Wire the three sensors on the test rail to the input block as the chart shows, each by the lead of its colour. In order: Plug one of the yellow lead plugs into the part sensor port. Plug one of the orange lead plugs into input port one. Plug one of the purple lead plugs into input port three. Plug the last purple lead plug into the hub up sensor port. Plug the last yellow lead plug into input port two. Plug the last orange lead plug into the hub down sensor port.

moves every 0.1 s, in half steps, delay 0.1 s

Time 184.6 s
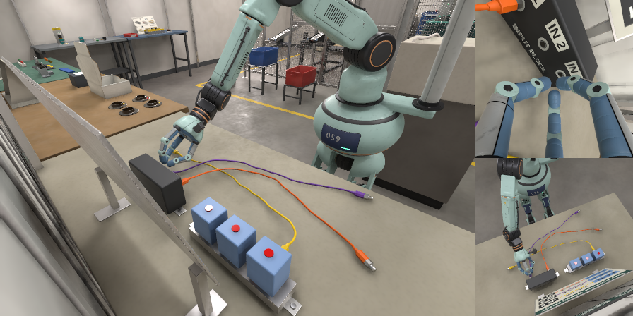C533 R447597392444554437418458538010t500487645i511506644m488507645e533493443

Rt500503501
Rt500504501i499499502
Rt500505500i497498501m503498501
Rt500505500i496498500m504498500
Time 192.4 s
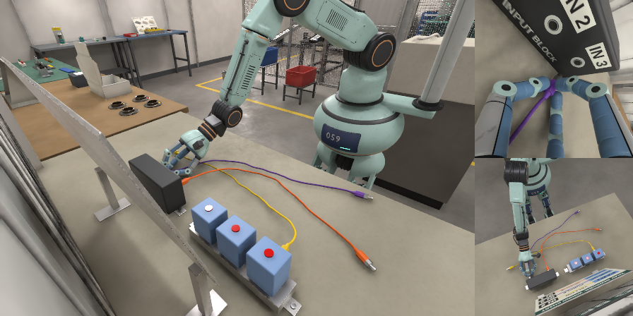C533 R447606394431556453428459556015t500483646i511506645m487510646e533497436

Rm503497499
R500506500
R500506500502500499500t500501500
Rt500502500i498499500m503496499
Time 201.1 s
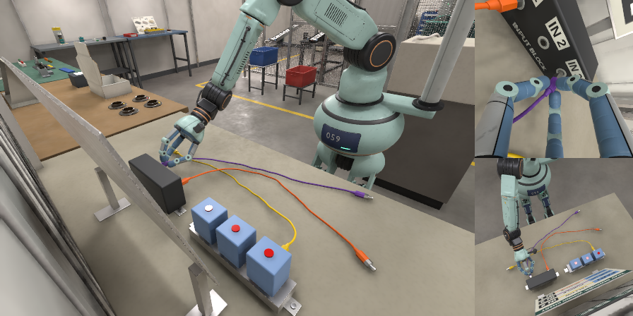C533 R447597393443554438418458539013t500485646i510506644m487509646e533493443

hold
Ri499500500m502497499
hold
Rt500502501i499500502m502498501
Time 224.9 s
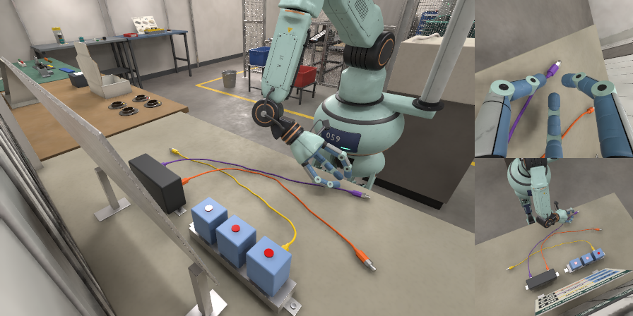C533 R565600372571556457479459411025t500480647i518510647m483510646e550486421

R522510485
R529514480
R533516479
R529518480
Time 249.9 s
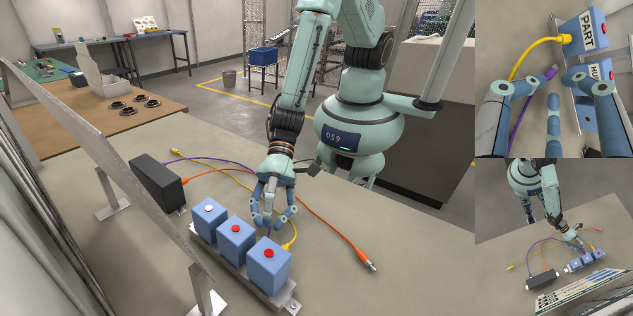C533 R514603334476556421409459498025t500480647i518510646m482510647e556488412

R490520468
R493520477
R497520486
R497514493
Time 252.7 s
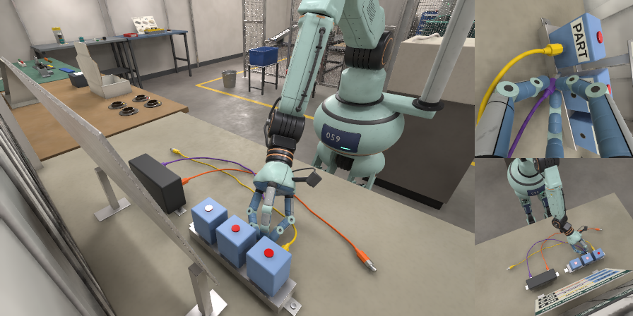C533 R513600329475556421409459499012t500485646i510505644m488509646e557489411

hold
hold
R505494507500502500500
R512486515500506500500
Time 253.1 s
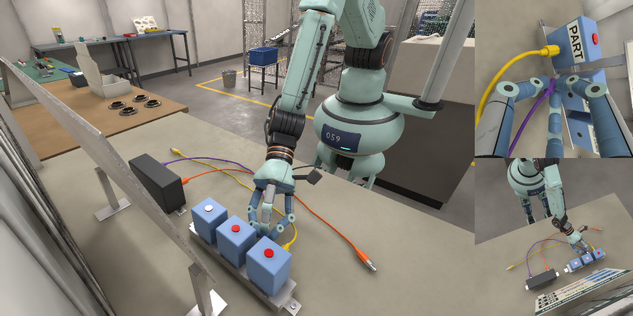C533 R513599330475556421409459500012t500485647i510505644m488509646e557488411

R521478526500510500500
R526470535500516500500
R527470537498522501500
R522476534499528503500
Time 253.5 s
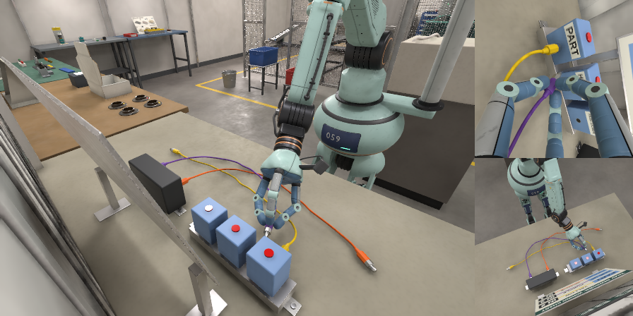C533 R518594336468556424409459508012t500485647i510505644m488509646e563480414

R510488526499534503500
R497502514498538501500
R485516499498534501500
R478522487499528503500t500504498i499500500m503495498
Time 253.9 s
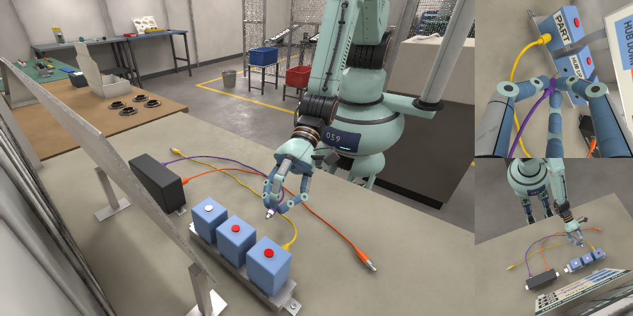C533 R518593341449554433414458531012t500485647i510505644m488509646e569479411

R478522481501520502500t500505498i498499499m504495497
R480518482500512500500
R486512486t500504499i499500500m503495498
R493508492500502500500t500503499i501501501m502496499
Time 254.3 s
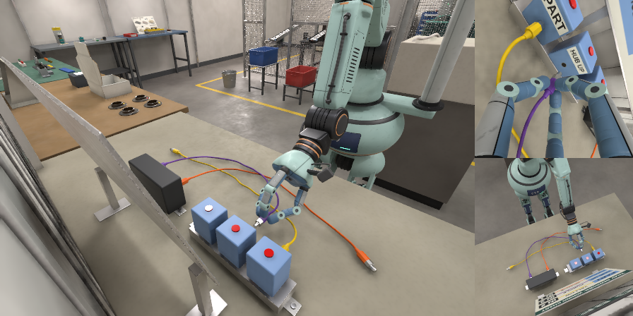C533 R513597337441554440419458542010t500485646i508505644m489510646e568484406

R497504497
hold
Rm503495498
hold
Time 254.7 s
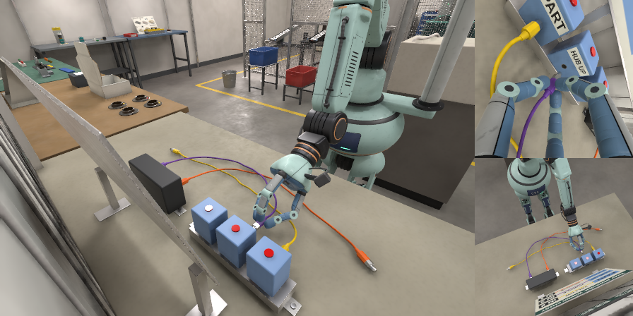C533 R513597336441554440420458542011t500485647i509506645m488510646e568485406

R499500498
R497500497
R495500493
R492500490
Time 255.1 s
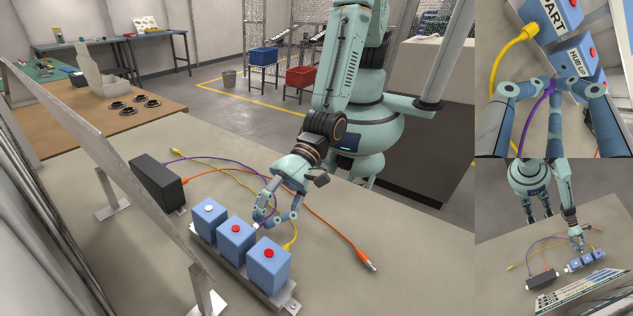C533 R512598336441554440420458542011t500485647i509506645m488510646e568485405

R489500487
R489498489502500499500
R490500491
R493500494
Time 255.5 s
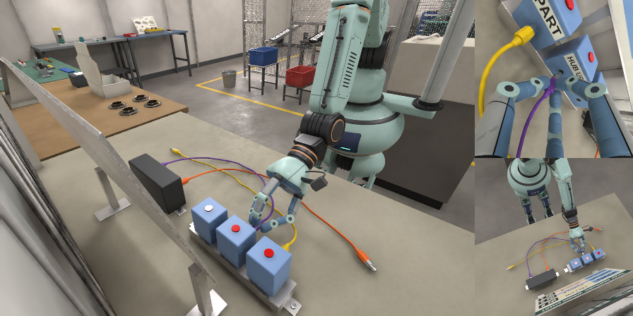C533 R510597333441555441419458541011t500485647i509506645m488510646e567486405

R497500497
hold
R497500499
hold
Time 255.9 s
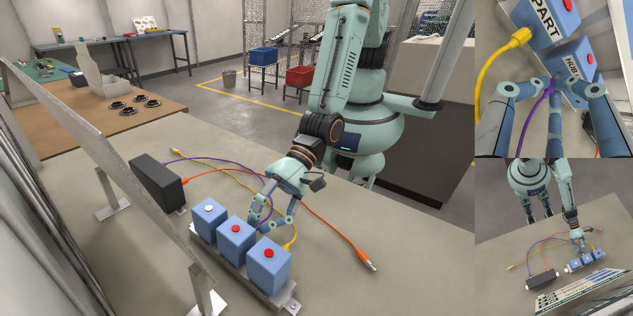C533 R509597333441555441419458541011t500485647i509506645m488509646e567486405

hold
R499502498493500505500t500505498i499499499m505495497
R500502500487500511500t500508496i495497497m509493495
R502504499484500515500t500510496i493496496m511492494
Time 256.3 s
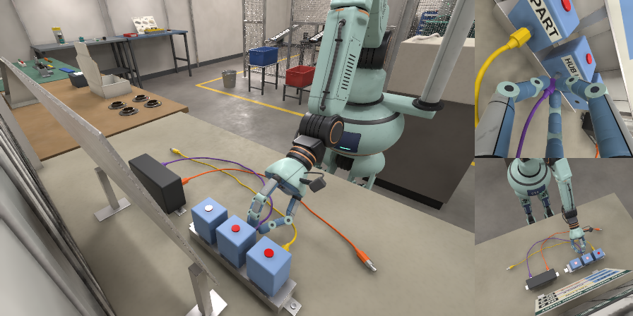C533 R509597333439550438421457543010t500486646i508505644m489509646e566488404

R502502499485500517500t500508496i495497497m509492495
R500502500485500517500t500506497i499499500m506492496
R500502500486500514500t500507496i499499499m507491495
Rt500508496i498499499m508490495
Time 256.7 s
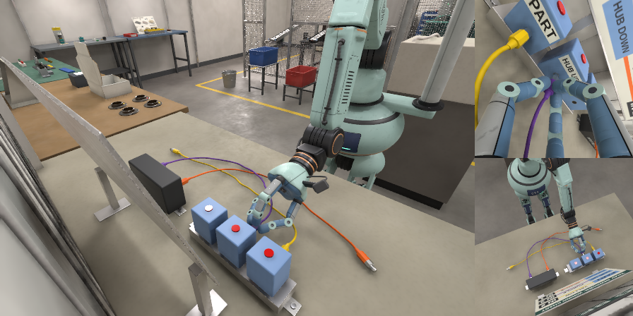C533 R509597333434536434426453548007t500486646i505503643m490510646e565493401

Rm507491495
R499500498m508490495
Ri499500499m507491495
Ri498500499m508490494
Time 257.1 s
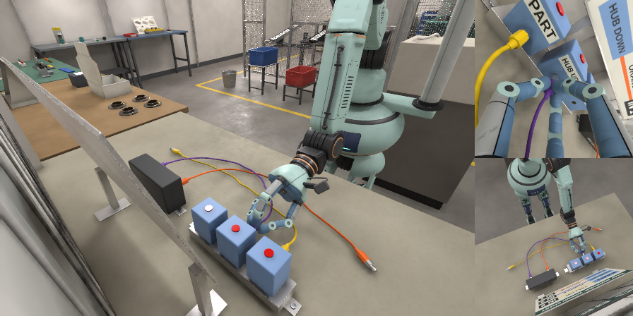C533 R509597333434535434426453549006t500486646i505503642m490510646e565494400

R497500499t500509496i497499499m509489494
Rt500510495i496498498m510488493
Rt500511494i495498497m511488492
R497500499498498501500
R496500500498492501500t500511495m510487493
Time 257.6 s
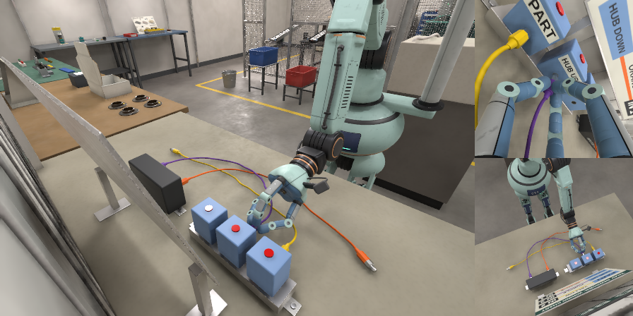C533 R509597333434534433426453549004t500487645i503502641m491509645e565494401

R494502502500486500500t500509496i499499499m508488494
Rt500510495i497499499m509487493
R497500499500498500500
R502500493500514500500t500511495
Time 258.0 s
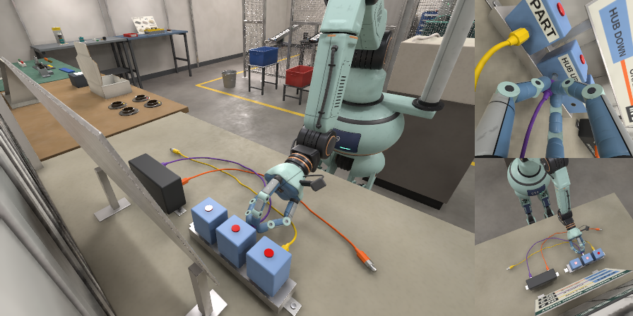C533 R509597333438534429424453544004t500487646i503502642m491509645e563494402

R504500488500528500500m508486493
R505502492500522500500i496497497m511492493
R503500497500506500500i495496496
R495500504500488500500t500500503i504501505m501503503
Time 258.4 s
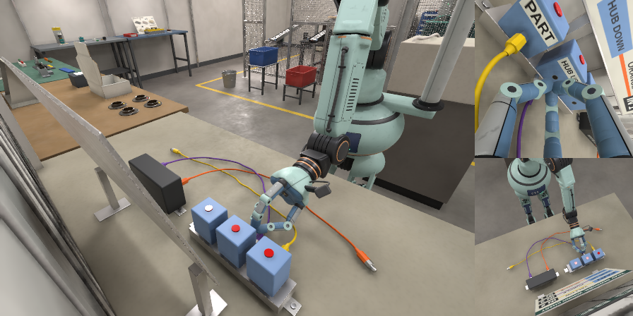C533 R509598332430534438430453554000t500491644i503503642m492501643e567495399

R495500504500484500500
R497500503t500502502i502501504m502502502
Rt500505500i498498501m504499500
Rt500504500i498498500
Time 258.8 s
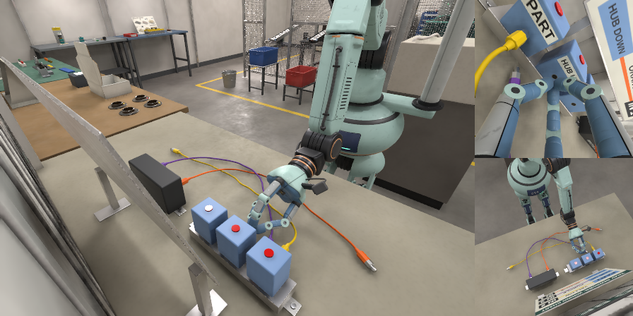C533 R509598332434534433426453549001t500491647i507505647m492504647e564494400

Rt500505497i495496497m505497497
Rt500506497i494496497m506496497
Ri494496497
R503498501502500499500t500503498i496497498m504498498
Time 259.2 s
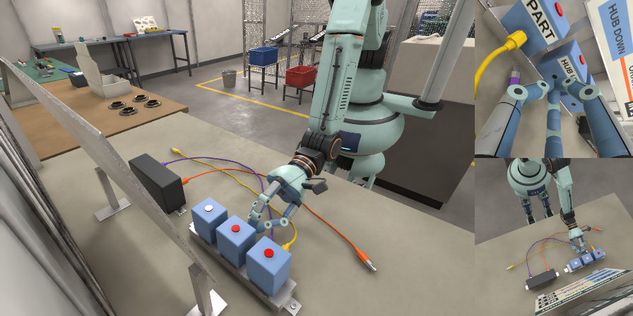C533 R509597332434534433426453549000t500493647i506504647m493504647e564494400

R506496504503500497500t500496499i503501499m498502499
R510494509506500493500t500489499i510505499m491505499
R515492516509500490500t500488500i511506500m490506500
R518486519511500489500t500491500
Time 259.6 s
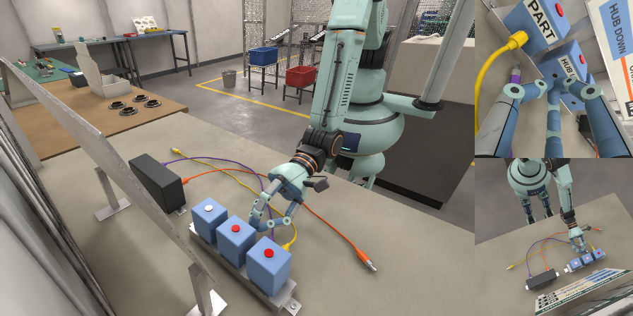C533 R510597334435538434425454547010t500486646i511506646m489506646e566490402

R521484522514500486500
R521486522514500486500i502501500
R521486520515500488500
R514490514511500489500
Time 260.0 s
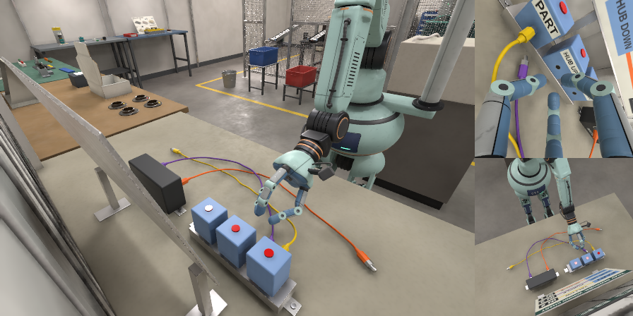C533 R515593339440552439420457542024t500480646i517510647m483510647e570481408

R511494511508500493500
R505496507
hold
hold
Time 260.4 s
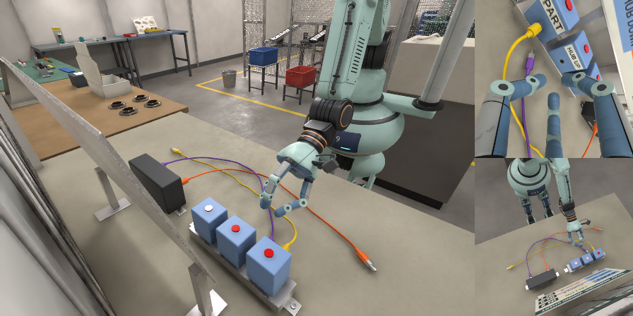C533 R517593341442556441419458541025t500480646i518510647m483510647e571479409

R500502500499494498500
R500506500499488498500
R498510501500478500500
R499514503500466500500
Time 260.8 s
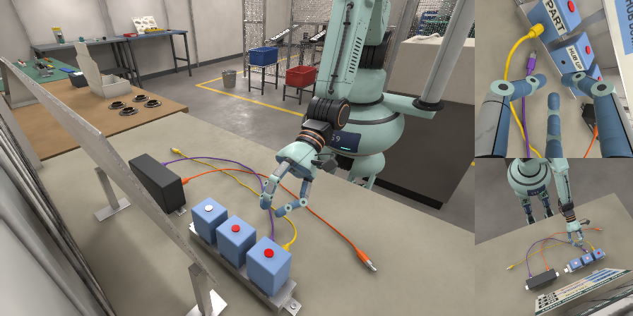C533 R517593340446556437416459535025t500480646i518510647m483510647e568479411

R501518502500458500500
R501520502500454500500
R499520503500456500500
R500518504499462498500
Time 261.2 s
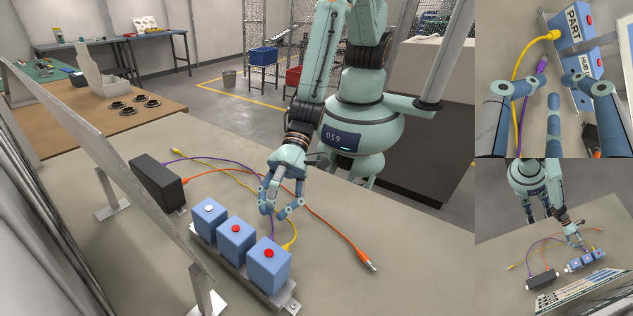C533 R518597340467556424410458509025t500480646i518510647m483510647e560483414

R501512502499470498500
R501508502500482500500
R500504500500490500500
hold
